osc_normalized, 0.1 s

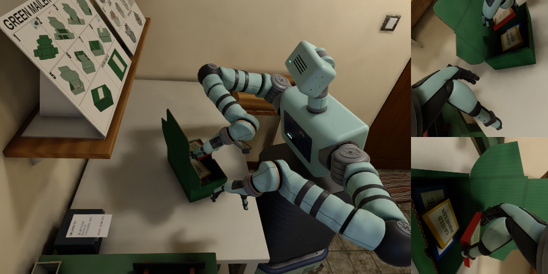R 505 -56 129, 21 -60 -77, 94 33 0, 62, tips 14 1 105, 18 77 105, 3 74 105. L 487 185 132, 0 0 -100, -80 60 0, 81, tips 12 10 103, 17 -89 104, 3 -90 105. Base. Camera 776 648 824, -29 -72 -64, -95 31 8

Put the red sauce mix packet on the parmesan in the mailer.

[0.001, 0.013, -0.001, 0.000, 0.000, 0.000, -0.17, 0.000, 0.000, 0.000, 0.000, 0.000, 0.000, 0.000, 0.000, 0.000, 0.000, 0.000, 0.000, 0.000, 0.000, 0.000, -1.00, 0.000, 0.000, 0.000, 0.000, 0.000, 0.000, 0.000, 0.000, 0.000, 0.000, 0.000, 0.000]
